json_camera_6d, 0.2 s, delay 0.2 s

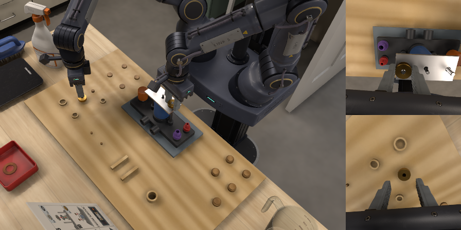R -316 -92 1195, -6 59 81, -21 -80 57, 46. L -1 -38 1083, -7 59 81, -65 -64 41, 28. Base. Camera 1014, 6 -59 -81
{"right": {"position": [-0.316, -0.092, 1.195], "rotation": [-0.976, 0.134, -0.175, -0.211, -0.798, 0.565], "gripper": 0.046}, "left": {"position": [-0.001, -0.038, 1.083], "rotation": [-0.758, 0.494, -0.425, -0.648, -0.641, 0.411], "gripper": 0.028}, "base": [0.000, 0.000, 0.000]}

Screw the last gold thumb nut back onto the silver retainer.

{"right": {"position": [-0.316, -0.092, 1.195], "rotation": [-0.976, 0.133, -0.174, -0.210, -0.799, 0.564], "gripper": 0.046}, "left": {"position": [-0.001, -0.039, 1.083], "rotation": [-0.797, 0.455, -0.398, -0.601, -0.670, 0.436], "gripper": 0.042}, "base": [0.000, 0.000, 0.000]}
